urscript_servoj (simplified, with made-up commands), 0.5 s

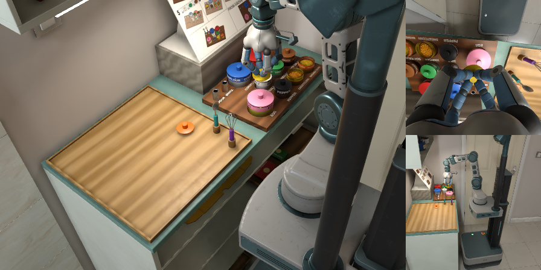R joints 88 -67 5 109 -1 67 -68, 375 -284 983, 0 1 -100, 67 74 0, 11, tips 0 -15 156, 15 0 156, 0 15 156, -16 0 156. Torso joints 557. Base. Camera -188 668 1838, 46 -53 -72, -80 -60 -7
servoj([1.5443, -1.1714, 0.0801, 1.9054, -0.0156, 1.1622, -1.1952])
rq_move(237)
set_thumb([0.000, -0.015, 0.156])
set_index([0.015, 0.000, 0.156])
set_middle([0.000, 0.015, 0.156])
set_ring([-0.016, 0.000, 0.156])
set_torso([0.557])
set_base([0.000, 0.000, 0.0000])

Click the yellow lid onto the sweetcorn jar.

servoj([1.6437, -0.9732, 0.3113, 1.7323, -0.0005, 1.1020, -1.4603])
rq_move(255)
set_thumb([0.000, 0.002, 0.146])
set_index([-0.012, 0.000, 0.139])
set_middle([0.000, -0.012, 0.139])
set_ring([0.011, 0.000, 0.139])
set_base([0.000, 0.000, -0.0005])
